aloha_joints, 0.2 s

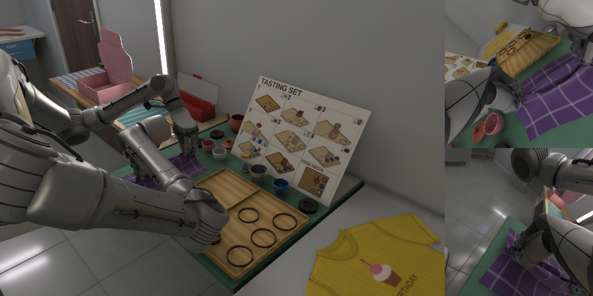R joints 49 4 -73 102 49 -64 -1, 383 255 35, 0 1 -100, -16 99 1, 0, tips 16 36 134, 25 50 134, 6 50 135, -11 47 60. L joints 20 37 -8 105 74 -92 -49, 563 286 50, 0 -1 -100, -16 99 -1, 0, tips 18 -49 133, 26 -65 135, 6 -66 134, -11 -47 60. Torso joints 732. Base. Camera 144 -686 698, 43 74 -52, 86 -52 -2
[0.354, 0.646, -0.148, 1.840, 1.299, -1.611, -0.860, 0.00, 0.018, -0.049, 0.133, 0.026, -0.065, 0.135, 0.006, -0.066, 0.134, -0.011, -0.047, 0.060, 0.862, 0.061, -1.280, 1.776, 0.858, -1.122, -0.024, 0.00, 0.016, 0.036, 0.134, 0.025, 0.050, 0.134, 0.006, 0.050, 0.135, -0.011, 0.047, 0.060, 0.732, 0.000, 0.000, 0.000]

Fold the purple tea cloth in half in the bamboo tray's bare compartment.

[0.356, 0.646, -0.147, 1.837, 1.304, -1.613, -0.859, 0.00, 0.018, -0.055, 0.131, 0.025, -0.059, 0.134, 0.006, -0.065, 0.134, -0.011, -0.047, 0.060, 0.878, 0.062, -1.265, 1.798, 0.868, -1.144, -0.009, 0.00, 0.016, 0.044, 0.132, 0.024, 0.046, 0.133, 0.006, 0.046, 0.132, -0.011, 0.046, 0.060, 0.732, 0.000, 0.000, 0.000]
